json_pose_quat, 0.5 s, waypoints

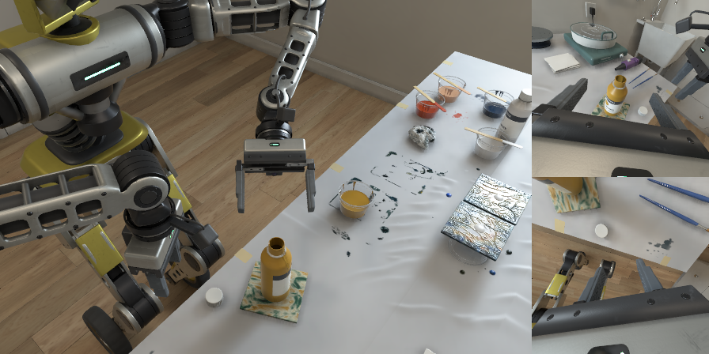R 410 -140 885, 0 0 -100, 52 -85 0, 55. L 475 57 927, 62 -71 -34, -75 -66 0, 110. Camera 772 -324 1460, -46 55 -69, 77 64 0
{"right": {"position": [0.410, -0.140, 0.885], "rotation": [0.001, 0.962, 0.272, 0.000], "gripper": 0.055}, "left": {"position": [0.475, 0.057, 0.927], "rotation": [0.237, 0.746, -0.338, 0.523], "gripper": 0.110}}

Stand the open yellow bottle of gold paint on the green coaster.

{"right": {"position": [0.411, -0.140, 0.885]}, "left": {"position": [0.462, 0.071, 0.960], "rotation": [0.235, 0.748, -0.335, 0.523]}}
